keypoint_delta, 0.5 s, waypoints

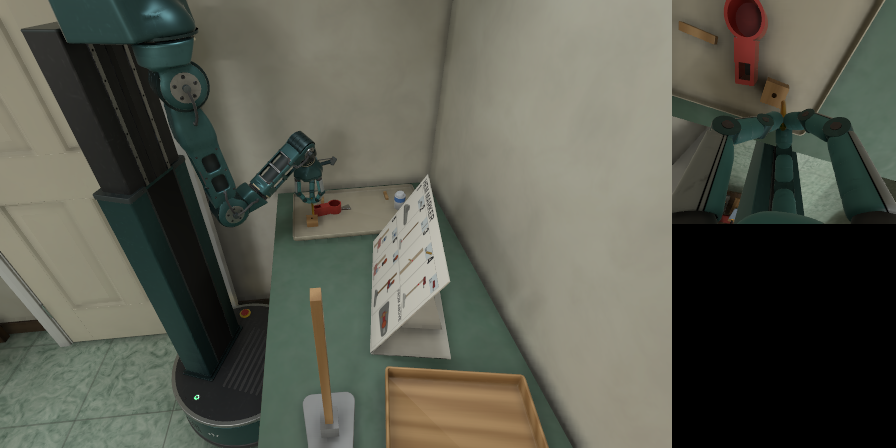R -110 679 1030, 2 100 0, -6 0 -100, 1, tips 0 -10 150, 7 4 149, -7 4 149. Base. Camera 1517, -2 61 79, 100 4 0

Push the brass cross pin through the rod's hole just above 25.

R499489321590481512607471471t500523484i473484476m527484476
